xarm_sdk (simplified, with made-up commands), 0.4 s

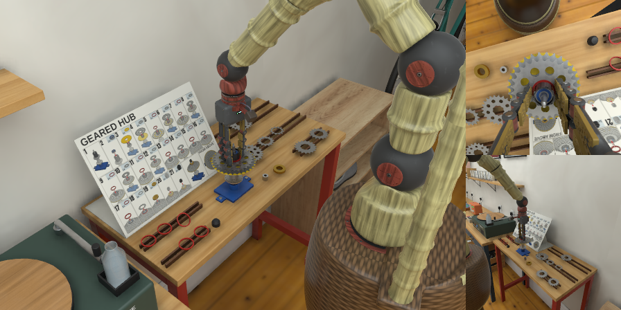R 480 -131 142, -1 1 -100, 48 88 0, 40. Base. Camera 55 821 919, 33 -73 -60, -91 -41 -1
arm.set_servo_cartesian([480.0, -131.5, 141.6, 180.0, -0.6, 151.6])
arm.set_gripper_position(261)
base.move(0.0, 0.0, 0.0)

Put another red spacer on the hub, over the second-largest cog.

arm.set_servo_cartesian([480.2, -132.5, 145.7, 180.1, -0.6, 151.6])
arm.set_gripper_position(334)
base.move(0.1, 0.0, 0.0)
